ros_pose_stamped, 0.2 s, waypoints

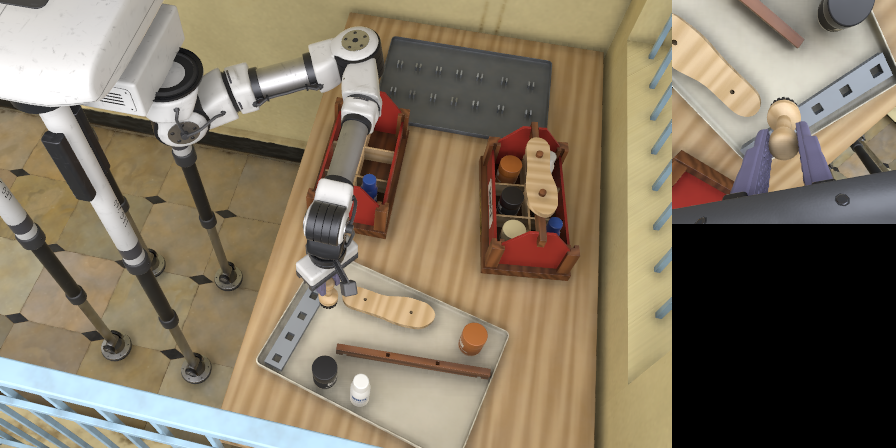R 582 -203 142, 0 0 -100, -60 -80 0, 24. Base. Camera 725 -747 1279, -12 51 -85, 97 23 0
pose: {position: {x: 0.5818, y: -0.2025, z: 0.1422}, orientation: {x: 0.949, y: -0.316, z: 0.002, w: 0.002}}
gripper: {position: 0.0244}
base: {forward: 0.0000, left: 0.0000, turn_left: 0.000}

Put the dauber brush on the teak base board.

pose: {position: {x: 0.5857, y: -0.1467, z: 0.1771}, orientation: {x: 0.949, y: -0.316, z: -0.001, w: 0.000}}
gripper: {position: 0.0000}
